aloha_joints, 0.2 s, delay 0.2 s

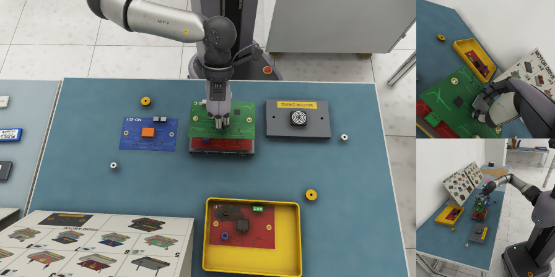R joints 142 86 47 125 -117 -83 70, 444 -322 130, 0 0 -100, 85 -53 0, 20, tips 13 21 105, 20 54 105, 5 55 105, -8 36 47. Torso joints 622. Base. Camera 711 -471 775, -34 13 -93, 47 88 -5
[2.485, 1.507, 0.816, 2.189, -2.049, -1.445, 1.228, 0.25, 0.013, 0.021, 0.105, 0.020, 0.054, 0.105, 0.005, 0.055, 0.105, -0.008, 0.036, 0.047, 0.622, 0.000, 0.000, 0.000]

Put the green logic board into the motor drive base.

[2.411, 1.525, 0.743, 2.205, -2.157, -1.355, 1.289, 0.07, 0.015, 0.043, 0.097, 0.018, 0.043, 0.102, 0.004, 0.044, 0.101, -0.008, 0.036, 0.046, 0.622, 0.000, 0.000, 0.000]
